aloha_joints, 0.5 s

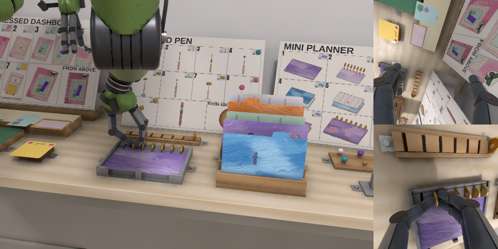R joints -25 11 71 22 -74 98, 501 -25 35, 12 -27 -95, 17 -94 29, 5, tips 0 -9 142, 12 13 147, -12 13 147. L joints -1 19 94 -10 -76 -157, 635 218 247, 0 -9 -100, 93 36 -3, 126, tips 0 75 145, 12 -74 147, -12 -74 147. Torso joints 772. Base. Camera -339 -434 434, 89 28 -35, 31 -95 3
[-0.019, 0.331, 1.649, -0.180, -1.332, -2.741, 1.00, 0.000, 0.075, 0.145, 0.012, -0.074, 0.147, -0.012, -0.074, 0.147, -0.439, 0.200, 1.235, 0.391, -1.288, 1.712, 0.04, 0.000, -0.009, 0.142, 0.012, 0.013, 0.147, -0.012, 0.013, 0.147, 0.772, 0.000, 0.000, 0.000]

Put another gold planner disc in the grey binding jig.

[-0.020, 0.332, 1.648, -0.181, -1.331, -2.740, 1.00, 0.000, 0.075, 0.145, 0.012, -0.074, 0.147, -0.012, -0.074, 0.147, -0.322, 0.233, 1.275, 0.432, -1.392, 1.634, 0.08, 0.000, -0.013, 0.145, 0.012, 0.014, 0.147, -0.012, 0.014, 0.147, 0.771, 0.000, 0.000, 0.000]
